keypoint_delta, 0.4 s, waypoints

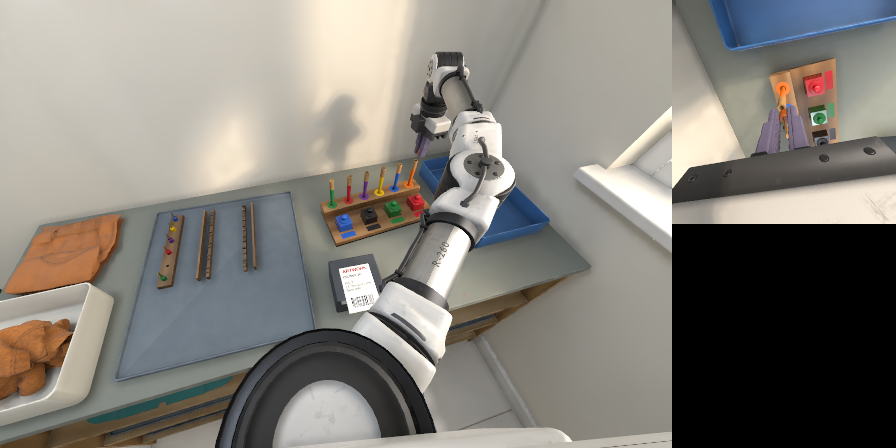R 250 459 646, 1 100 1, 33 1 -95, 11. Base. Camera 1464, 0 78 63, 100 0 0

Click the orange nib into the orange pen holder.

R497505505503501486496500507
